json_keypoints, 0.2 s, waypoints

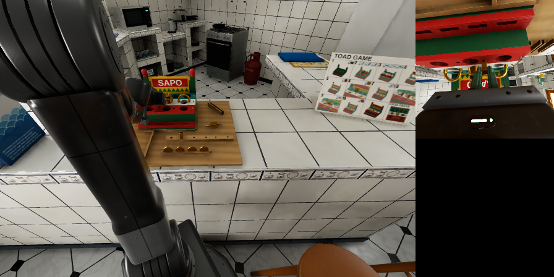R 573 -197 127, 66 -39 -64, 51 86 0, 11. Base. Head -32 42. Camera -98 -44 505, 63 -39 -67, -53 -85 0
{"arm": {"points": [493.5, -150.1, 203.3, 564.9, -210.9, 126.7, 581.0, -183.8, 126.8]}, "base": [0.0, 0.0, 0.000], "head": [-0.555, 0.734]}

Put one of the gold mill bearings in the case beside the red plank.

{"arm": {"points": [493.2, -149.8, 198.7, 567.6, -205.7, 122.2, 577.8, -188.5, 122.2]}, "base": [0.1, 0.0, 0.000]}
